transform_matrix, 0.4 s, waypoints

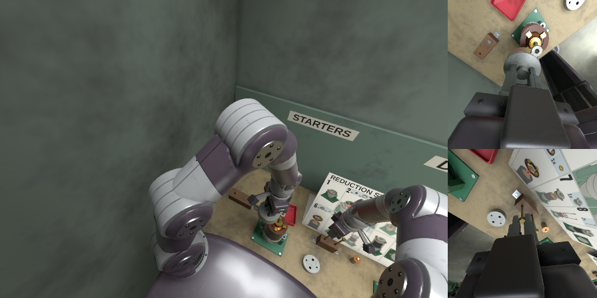R 427 -244 142, 1 0 -100, 82 -57 1, 12. L 331 20 282, 0 0 -100, -80 -59 0, 26. Base. Camera 11 37 931, 57 32 -75, 48 -88 0
right matrix: 0.568 0.823 0.008 0.427 0.823 -0.568 -0.001 -0.244 0.004 0.007 -1.000 0.142; gripper: 0.012
left matrix: 0.594 -0.804 -0.002 0.331 -0.804 -0.594 0.004 0.020 -0.004 -0.001 -1.000 0.282; gripper: 0.026
base: 0.000 0.000 0.000

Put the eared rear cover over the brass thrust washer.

right matrix: 0.568 0.823 0.008 0.427 0.823 -0.568 0.000 -0.245 0.005 0.006 -1.000 0.142; gripper: 0.000
left matrix: 0.395 -0.919 -0.001 0.337 -0.919 -0.395 0.004 -0.024 -0.004 -0.001 -1.000 0.286; gripper: 0.015
